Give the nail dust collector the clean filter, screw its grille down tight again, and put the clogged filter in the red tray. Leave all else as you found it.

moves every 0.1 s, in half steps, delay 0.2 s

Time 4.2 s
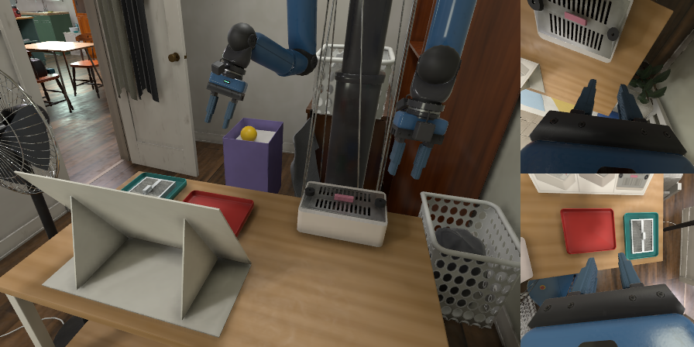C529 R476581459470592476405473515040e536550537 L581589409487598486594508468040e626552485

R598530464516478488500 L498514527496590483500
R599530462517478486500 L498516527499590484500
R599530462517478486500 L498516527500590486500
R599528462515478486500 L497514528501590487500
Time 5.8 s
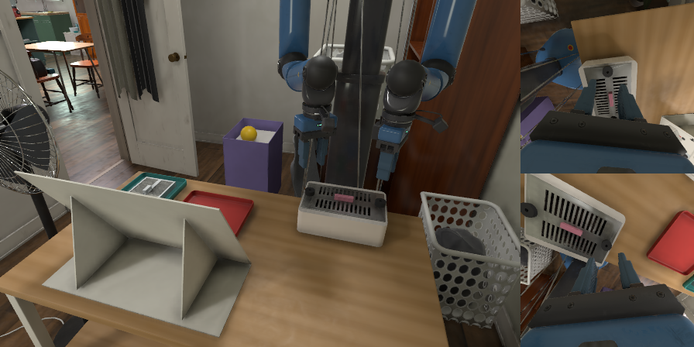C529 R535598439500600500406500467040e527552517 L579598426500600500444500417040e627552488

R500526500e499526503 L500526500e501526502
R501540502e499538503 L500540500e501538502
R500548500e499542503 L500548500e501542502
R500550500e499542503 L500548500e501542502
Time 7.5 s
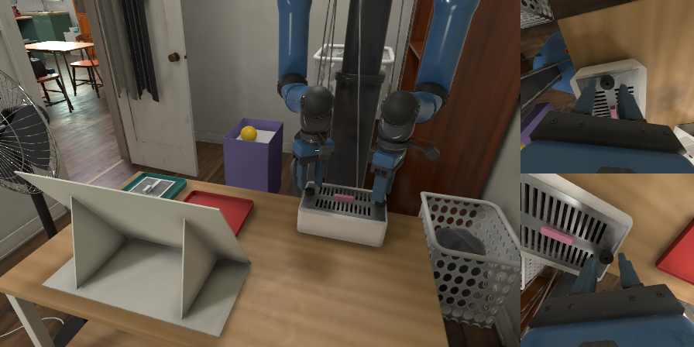C529 R535616439500600500406500467040e527568518 L579614425500600500432500427040e627568488

R500518500 L502506499501592502500
R500512500 L502504499501594502500
R500508500 L502504499498590501500
L500508500498576501500
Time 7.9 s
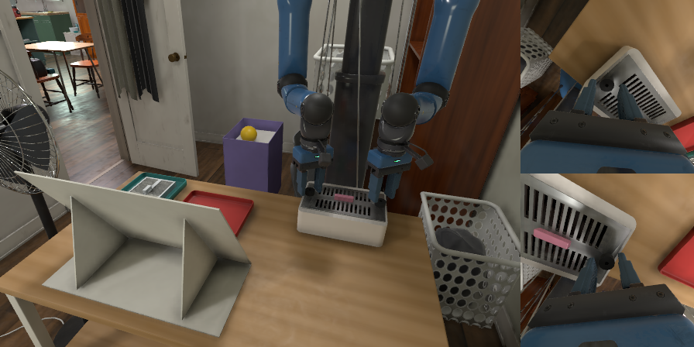C529 R535620439500600500406500466040e527568518 L579616425500600500403500475040e627568488

L500512500500558500500
L501516502500534500500
L500518500500516500500
L500514500
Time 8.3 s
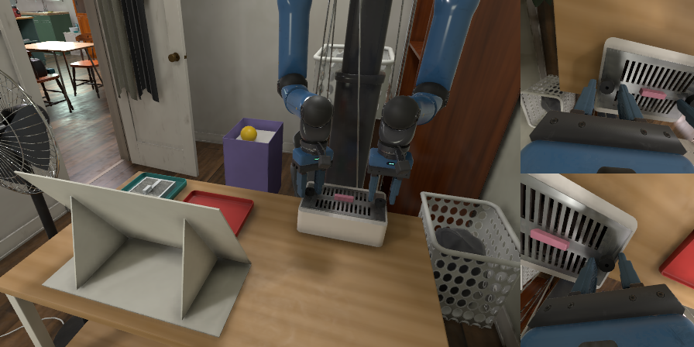C529 R535621439500600500406500466040e527568518 L579618425500600500406500535040e627568489

R500500500500500500482 L500508500500500500481
hold
R501502502 L500502500
L500502500
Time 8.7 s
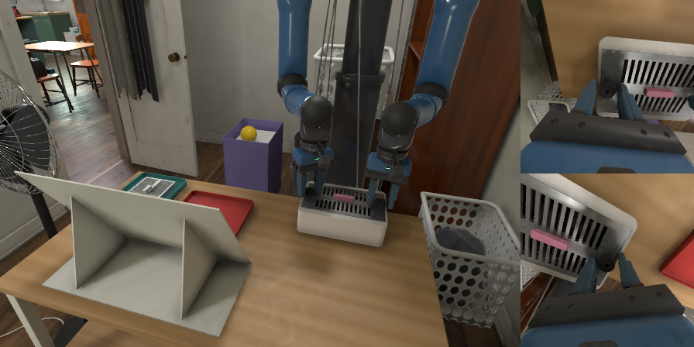C529 R535621439500600500406500466040e527568518 L579621425500600500408500539040e627568489

R500500500
hold
hold
hold
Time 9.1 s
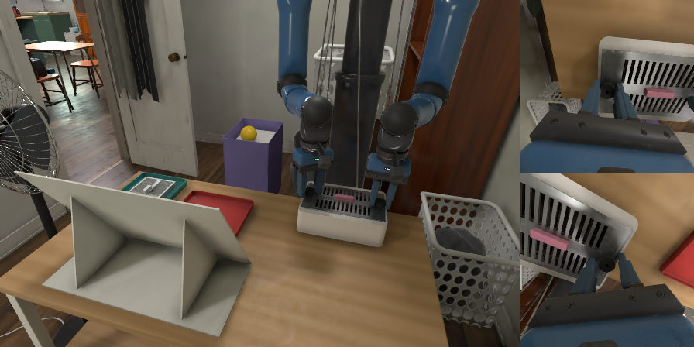C529 R535621439500600500406500466040e527568518 L579621425500600500408500538027e627568489

hold
hold
R500500500500454500494 L500502500500454500500
R500500500500408500500 L500502500500408500500
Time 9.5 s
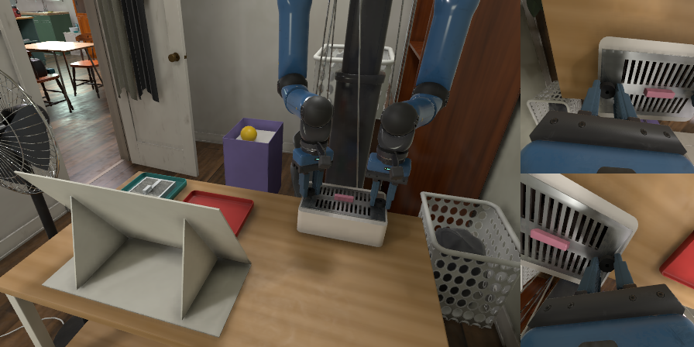C529 R535621439500600500406500466027e527568518 L579621425500600500408500538027e627568489

R500500500500392500500 L500502500500392500500
R500500500500392500500 L500502500500392500500
R500500500500392500500 L500502500500392500500
R501500502500392500500 L500502500500392500500
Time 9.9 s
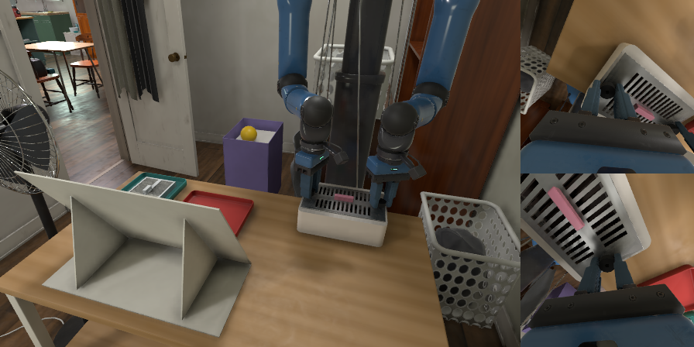C529 R535621439500600500455500411027e527568518 L579621425500600500406500465027e627568489

R501500502500392500500 L500502500500390500500
R501500502500392500500 L500502500500390500500
R501500502500392500500 L500502500500392500500
R501500502500392500500 L500502500500392500500
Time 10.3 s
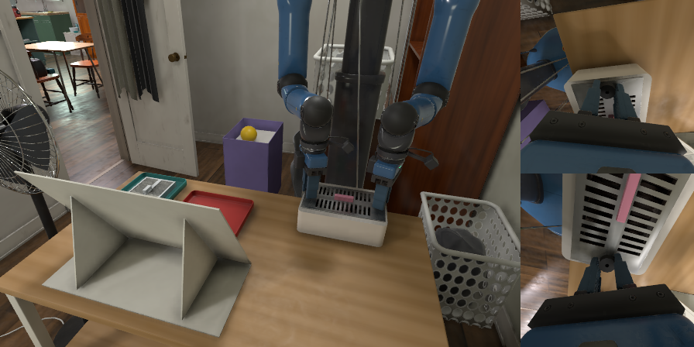C529 R535621438500600500535500406027e527568518 L579621425500600500462500407027e627568489

R501500502500392500500 L500502500500390500500
R500500504500392500500 L500502500501390502500
R500500504500392500500 L500502500501390502500
R500500504502392499500 L500502500500390500500
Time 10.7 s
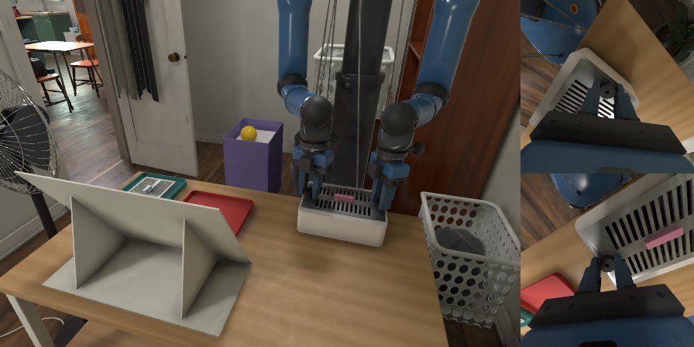C529 R535621438500600499593500463027e527568518 L579621425500600500542500409027e627568489

R500500504502394499500 L500502500500392500500
R498500504500392500500 L500502500500392500500
R498500504501392502500 L500502500501390502500
R498500504501394502500 L500502500501390502500
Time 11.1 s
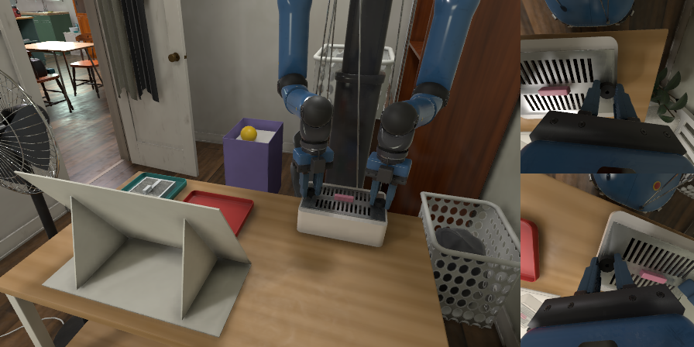C529 R536621438501600499590500543027e527568518 L579621425500600499595500470027e627568489

R498500504501392502500 L500502500500390500500
R498500504501392502500 L500502500500392500500
R497500502501392502500 L502502499500392500500
R497500502500392500500 L502502499501390502500
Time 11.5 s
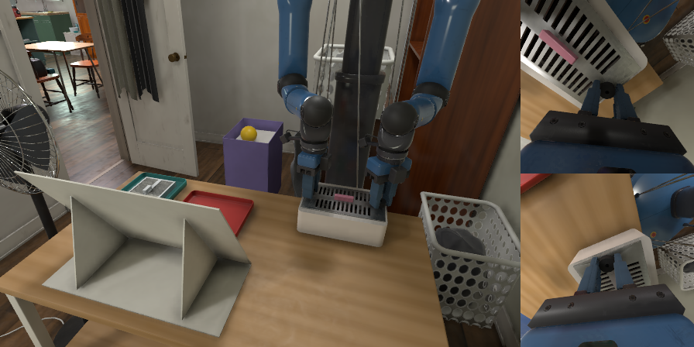C529 R536621438501600500530500595027e527568518 L579621425500600499587500550027e627568489

R497500502500394500500 L500502500501390502500
R497500502498392501500 L500502500502390499500
R497500502498392501500 L500502500502392499500
R496500500498396501500 L500502500500394500500
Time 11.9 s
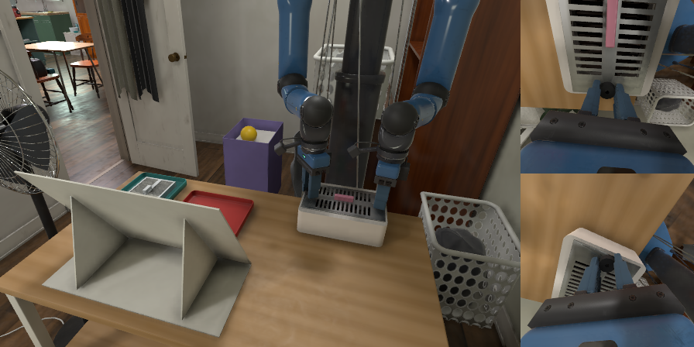C529 R536621439501600500450500586027e527568518 L579620425499600500522500598027e627568489

R497500499498408501500 L500502500500406500500
R497500499498424501510 L500502500500422500510
R497500499498442501507 L500502500500440500507
R497500499500458500500 L500502500500458500500
